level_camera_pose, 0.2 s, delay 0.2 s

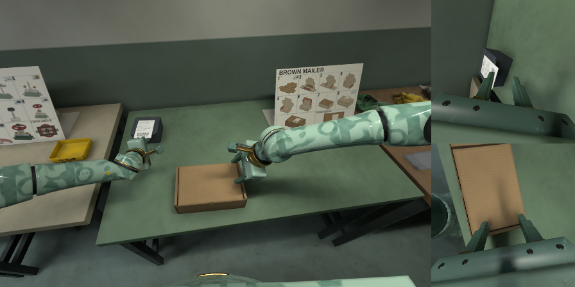R 71 533 329, -39 90 19, -9 -24 97, 61. L -273 567 469, -6 53 84, 10 84 -53, 36. Base. Camera 670, 0 76 65, 100 0 0
R518633332461590519491476597061 L432642367494553584510584447036 B500500500

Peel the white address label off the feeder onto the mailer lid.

R527633342461590519491476597061 L420646371480520596501598480036
